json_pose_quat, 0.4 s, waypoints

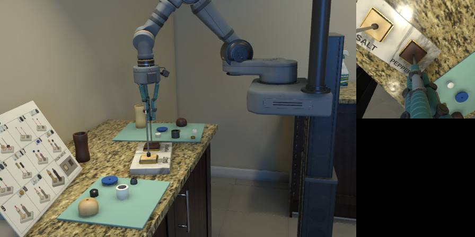R 531 124 158, -1 -1 -100, 99 15 -1, 12. Base. Camera 35 1336 512, 29 -92 -27, -96 -29 -4
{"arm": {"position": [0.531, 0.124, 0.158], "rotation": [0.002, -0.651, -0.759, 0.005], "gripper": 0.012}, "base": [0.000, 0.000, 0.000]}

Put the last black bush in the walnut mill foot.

{"arm": {"position": [0.531, 0.124, 0.088], "rotation": [0.000, -0.652, -0.759, 0.001], "gripper": 0.006}}
